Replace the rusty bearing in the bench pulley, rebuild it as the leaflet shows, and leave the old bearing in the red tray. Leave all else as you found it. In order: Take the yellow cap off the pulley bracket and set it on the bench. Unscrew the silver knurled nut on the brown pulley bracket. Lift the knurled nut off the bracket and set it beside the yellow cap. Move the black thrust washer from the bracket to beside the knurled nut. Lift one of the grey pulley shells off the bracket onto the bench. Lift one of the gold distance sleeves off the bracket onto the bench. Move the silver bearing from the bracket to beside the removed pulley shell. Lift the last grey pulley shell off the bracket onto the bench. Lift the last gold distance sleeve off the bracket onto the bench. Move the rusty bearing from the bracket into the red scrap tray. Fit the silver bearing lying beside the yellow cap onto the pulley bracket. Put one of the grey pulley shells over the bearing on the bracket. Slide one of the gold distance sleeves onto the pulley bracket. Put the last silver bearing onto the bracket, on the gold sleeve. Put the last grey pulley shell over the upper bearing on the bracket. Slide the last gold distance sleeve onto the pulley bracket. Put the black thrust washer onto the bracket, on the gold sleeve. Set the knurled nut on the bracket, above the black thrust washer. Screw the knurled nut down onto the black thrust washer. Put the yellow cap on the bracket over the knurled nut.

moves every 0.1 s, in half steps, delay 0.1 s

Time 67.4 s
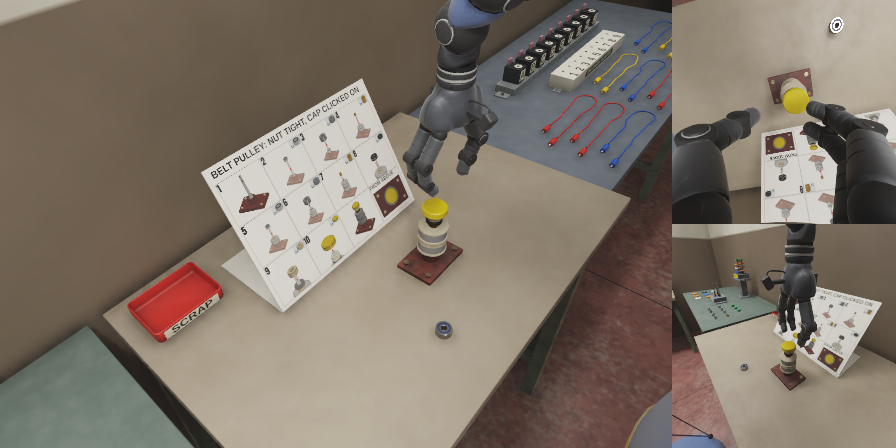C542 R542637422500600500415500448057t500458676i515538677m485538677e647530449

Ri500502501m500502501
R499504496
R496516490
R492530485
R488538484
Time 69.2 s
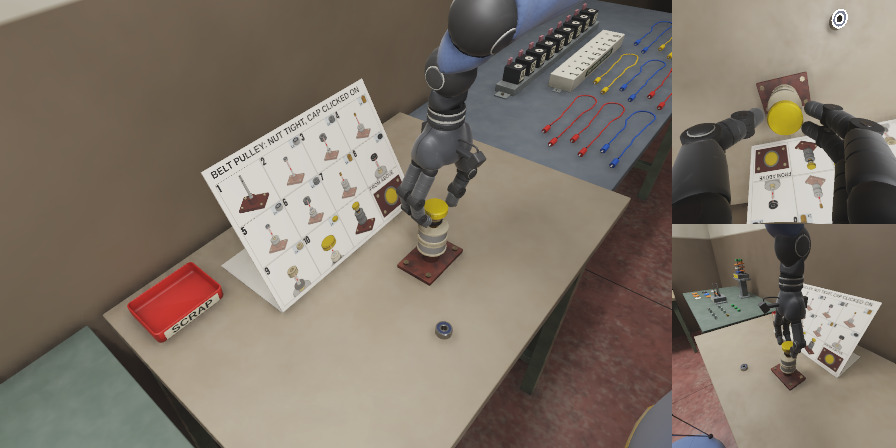C542 R539651418500600500415500448046t500465677i515533678m485533678e639535452

Rt500517494i500487496m500486496
Rt500528488i500479492m500478492
Rt500528489i500478493m500477492
Rt500531488i500476492m500474491
hold
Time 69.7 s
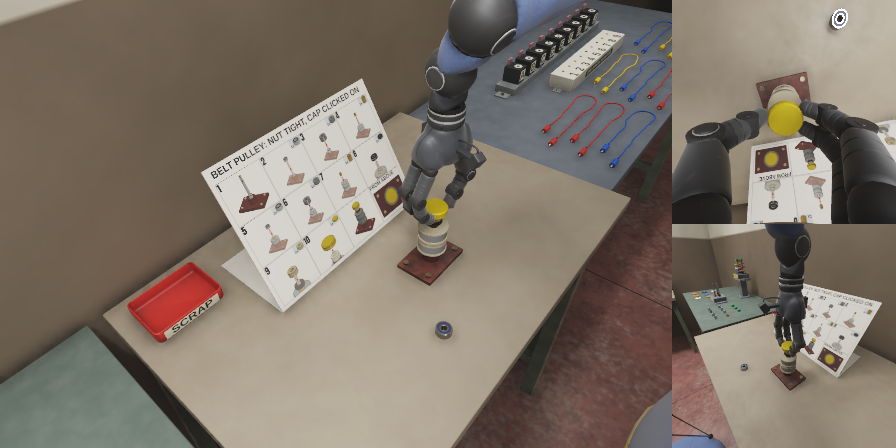C542 R539652418500600500415500448037t500470676i515529678m485530678e639535453

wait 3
R499494499
hold
hold
R499484496
R499474496
R500466497
R500468494e509486489
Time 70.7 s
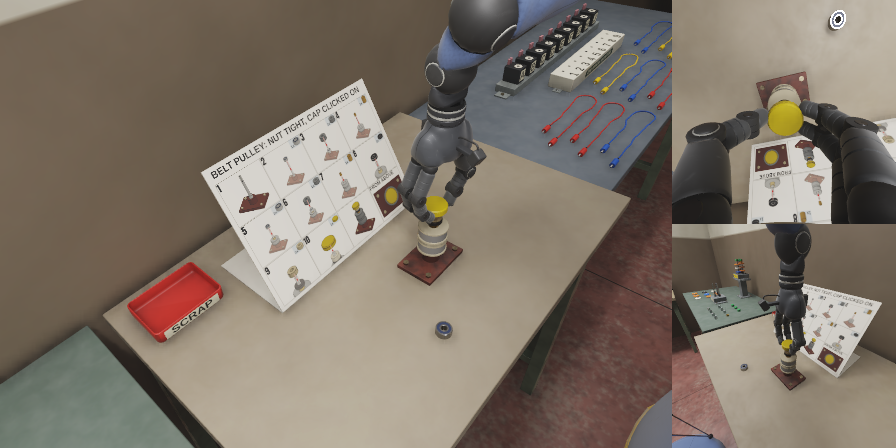C542 R539649418500600500415500448037t500470676i515529678m485530678e639534452

R497464481
R492466464
R483484434
R477508412e445484487
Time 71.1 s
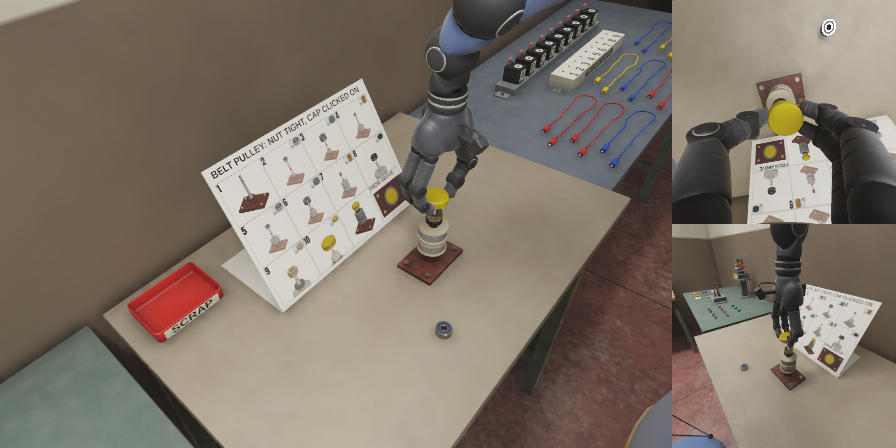C542 R538643415500600500415500448037t500470676i515529678m485530678e639530449

R476538405e430494491
R479560414e424510499
R482580430e422528509
R487592444e424538515
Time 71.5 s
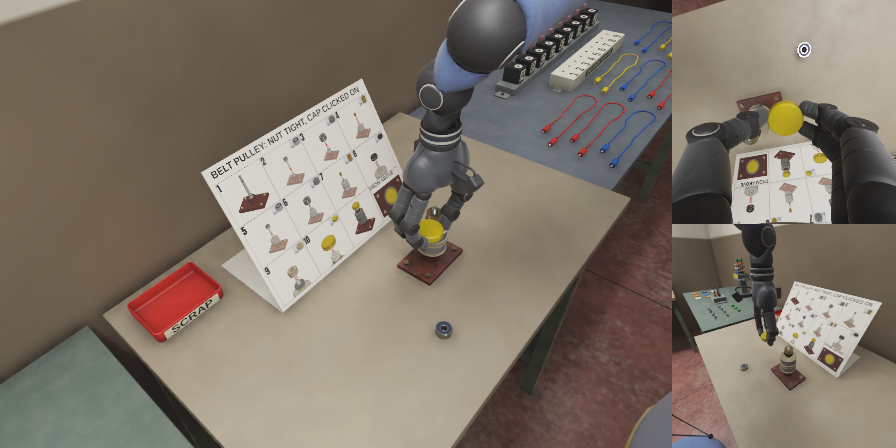C542 R533649397500600501415501448037t500470676i515529678m485530678e624528446

R491602460e427550520
R496604474e435558524
R498594486e449556524
R500574492e465550521
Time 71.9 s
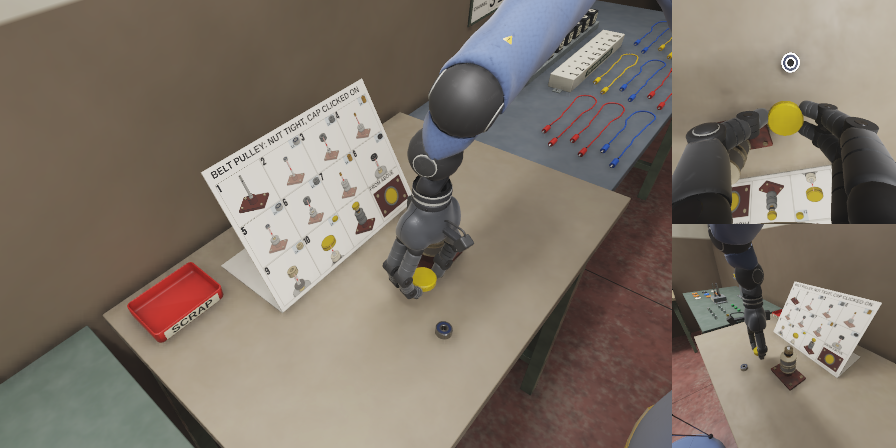C542 R531670389501600500415501448037t500470676i515529678m485530678e607536449

R500548494e479536516
R502526496t500523492i500482495m500480494e491522511
R501510499t500508498i500494499m500493499
R501504499t500499500i500501500m500501500
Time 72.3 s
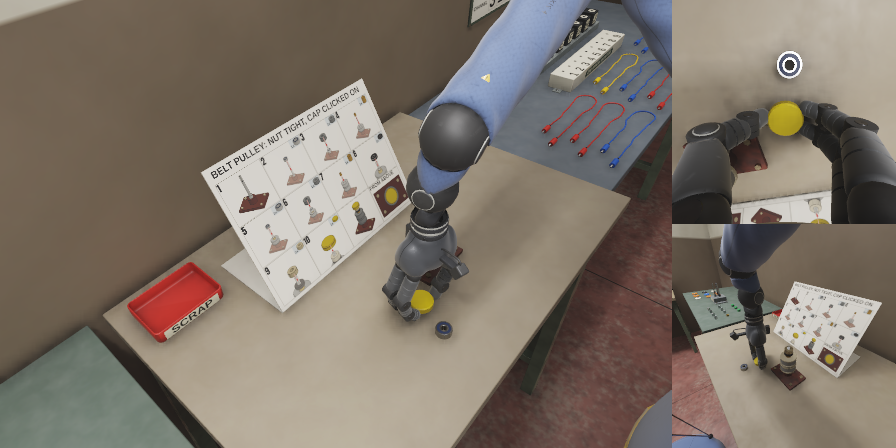C542 R531682388500600500415500448037t500470676i515529678m485530678e601543451

Rt500498500i500502500m500502500
Rt500497500i500503500m500503500
Rt500497500i500504500m500504500
Rt500493500i500509500m500508500
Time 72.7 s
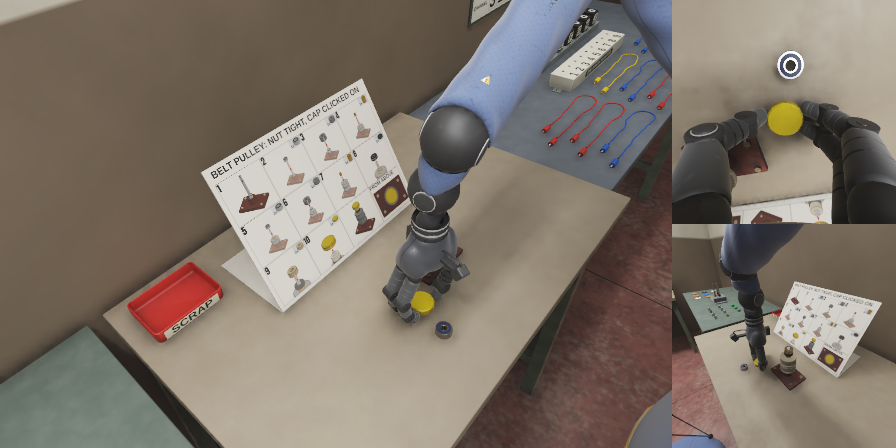C542 R531683388500600500415500448043t500467676i515531678m485532678e601543452

Rt500492500i500510500m500509500
Rt500492500i500509500m500508500
R500496497t500498500i500506500
R500478497i500504500
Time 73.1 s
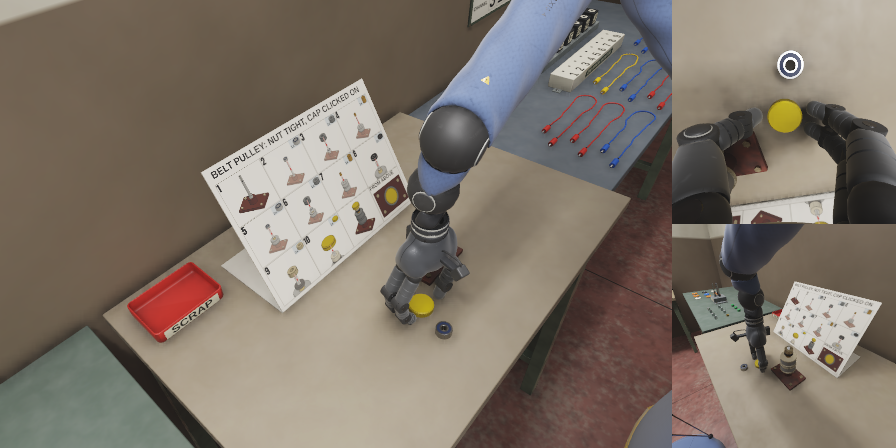C542 R531683388500600500415500448059t500459676i515540678m485540678e601543452

R500454497500502500500t500504500i500498500m500497500
R503424500500512500500t500510500i500489500m500489500e544462489
R505404506500522500500m500488500e560452486
R506390516500536500500t500505500i500490500m500495500e573454488
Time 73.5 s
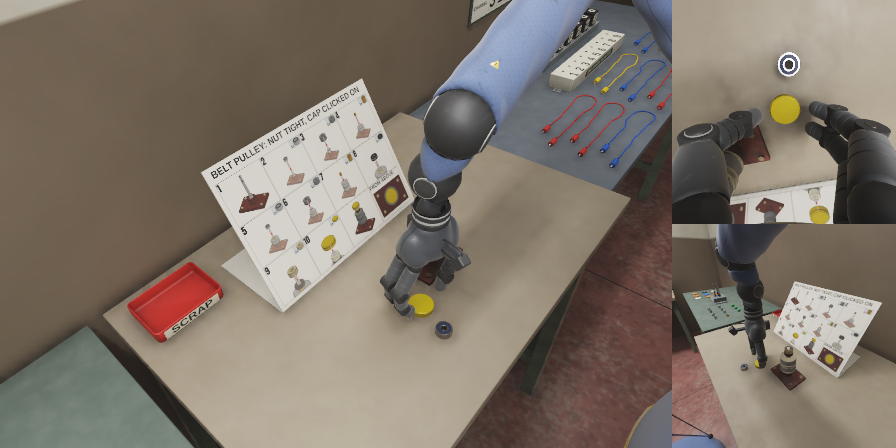C542 R531674388500600500413500451055t500462676i515540678m485539678e606539450

R508392530500550500500t500503500m500496500e580466493
R515402549499558499500t500503500i500498500e584476497
R518412565499564499500t500511497i500494498m500492498e586486503
R521432580501564499500t500503500i500497500m500497500e581502513
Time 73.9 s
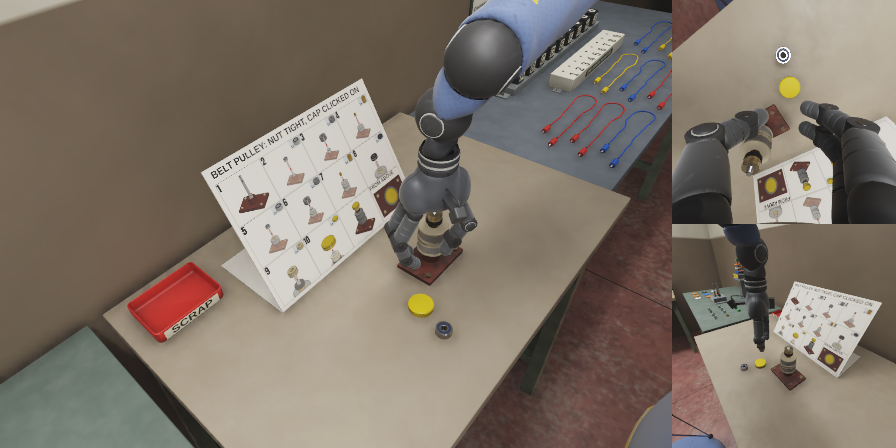C542 R533653395499600500402499482040t500468676i515530678m485531678e623530448

R524454589501558499500t500498501i500500501m500500501e573514515
R521486583501548499500m500503501e556524520
R518512567501538499500e536528522
R511536539501522499500i500501500e510528520
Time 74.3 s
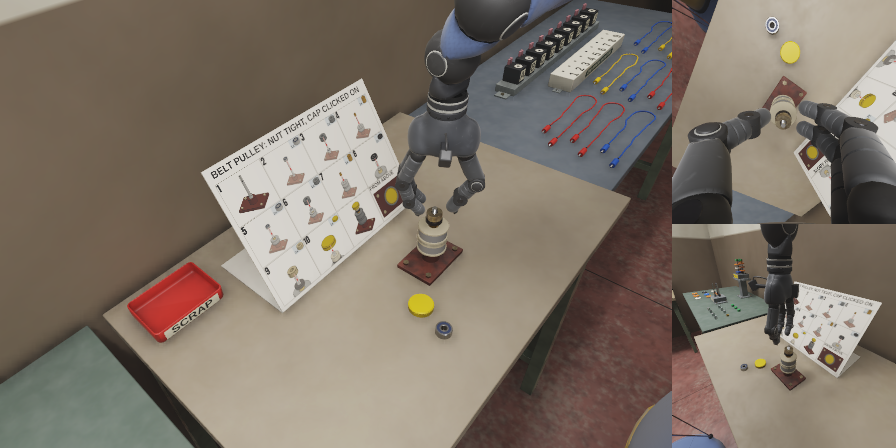C542 R538643412499600499403500523036t500470677i515529678m485529678e639532450

R504548513e495526518
R499542499
R502530496t500504500i500496500m500496500
R502514496t500505499i500496499m500497499
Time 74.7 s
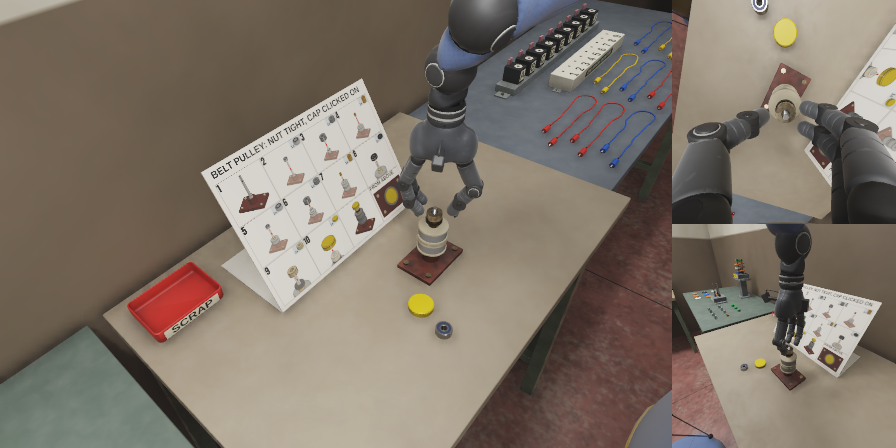C542 R539651418500600499405500533038t500469677i515530678m485530678e639537453

R503508497t500513496i500490497m500491497
Rt500505500i500494500m500494500
R499498499t500503501i500491501m500490501
Rt500500501i500499500m500501500
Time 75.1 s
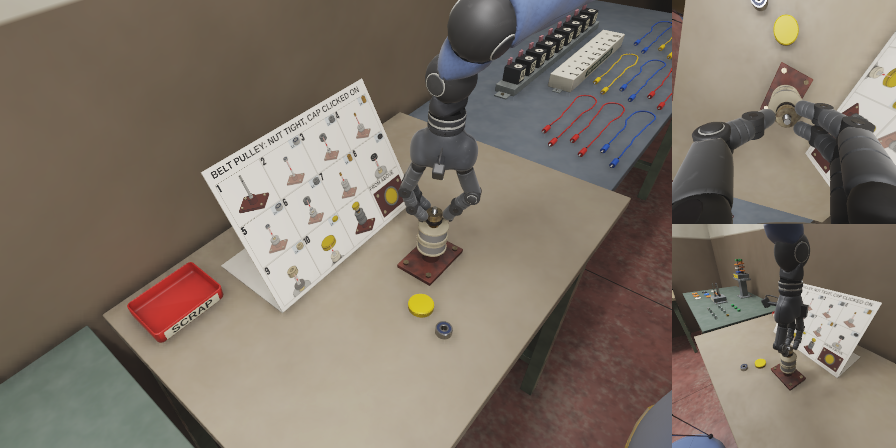C542 R540654418500600500405500532023t500478675i515523677m485523676e638538454

Rt500514494i500491496m500493497
Rt500526488i500484492m500486493
Rt500522490i500486494m500487495
Rt500519492
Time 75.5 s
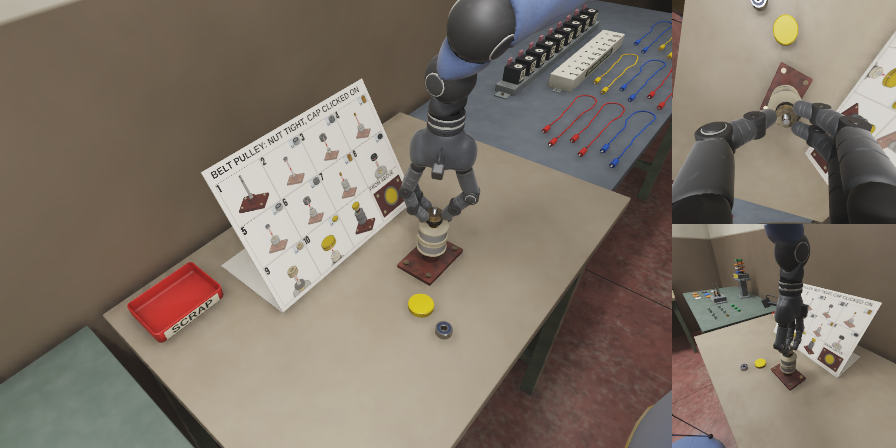C542 R540654418500600500405500532019t500479675i515521677m485521676e638538454

Rt500521490i500484494m500486495
Rt500524488i500482493m500484494
Rt500525487i500481492m500483493
Rt500527487i500479492m500481493
R497496497500492500500
R497496497500480500500
R499496499500468500500
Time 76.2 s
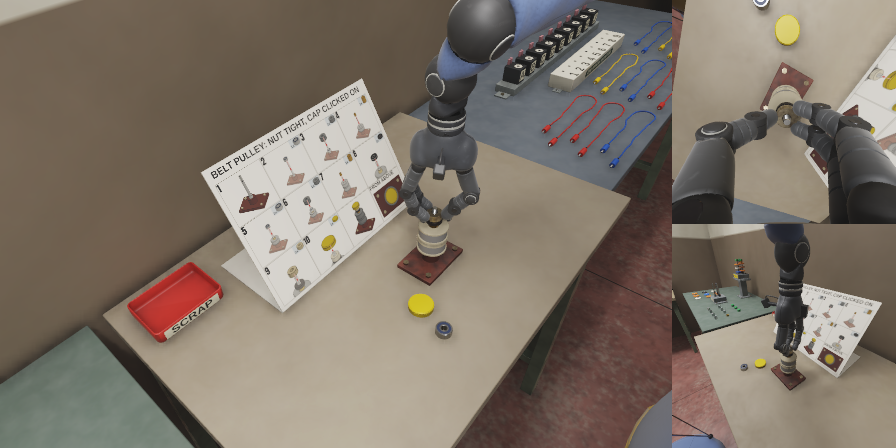C542 R540654418500600499404500527018t500480675i515521677m485520676e638538454

R499496499501458501500e503498497
R499496499503446500500
R497496497501436499500
R497496497500432500500e503498497
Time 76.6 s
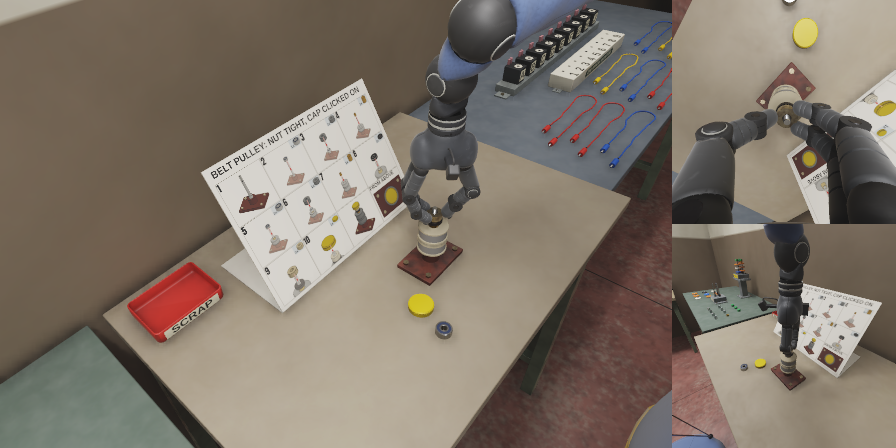C542 R540654418500600500400500497018t500480675i515520677m485520676e638537454

R497496497500436500500
R499496496500458500500
R499496496500482500500
R499496496
